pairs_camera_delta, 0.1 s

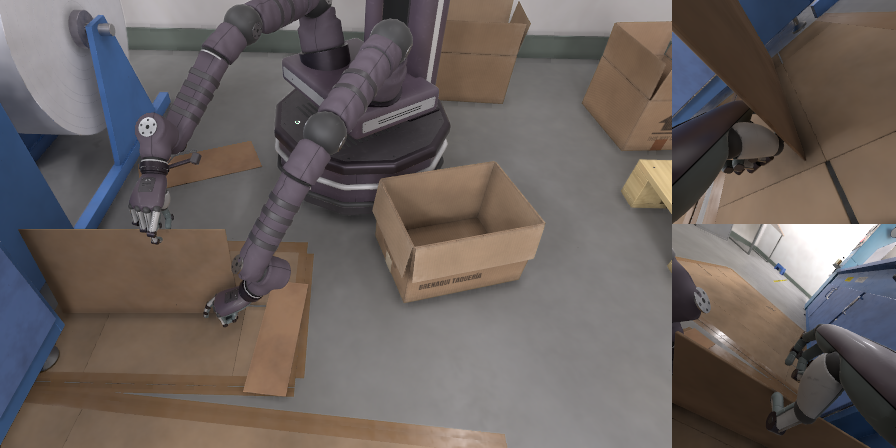R -408 31 1070, -1 87 49, 0 49 -87, 27, tips 15 12 122, 15 72 122, 6 35 80, -9 32 71, -22 32 63. L -286 265 1248, -9 71 70, 99 1 12, 0, tips 34 -89 106, 32 -117 140, 6 -32 67, -9 -29 61, -21 -30 57. Camera 1081, 0 -71 -71

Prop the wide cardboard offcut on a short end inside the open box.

R: position x=+0 y=+2 z=-2 rotation rx=-0.3 ry=+0.0 rz=+0.0 grip=-1 thumb thumb_x=+0 thumb_y=+0 thumb_z=+0 index index_x=+0 index_y=-1 index_z=+0 middle middle_x=+0 middle_y=+0 middle_z=+0 ring ring_x=+0 ring_y=+0 ring_z=-1 little little_x=+0 little_y=+0 little_z=-1 | L: position x=-1 y=+1 z=-26 rotation rx=+1.1 ry=-1.4 rz=+0.0 thumb thumb_x=+0 thumb_y=+0 thumb_z=-1 index index_x=+0 index_y=+2 index_z=+1 middle middle_x=+0 middle_y=+0 middle_z=+0 ring ring_x=+0 ring_y=+0 ring_z=+0 little little_x=+0 little_y=+0 little_z=+0
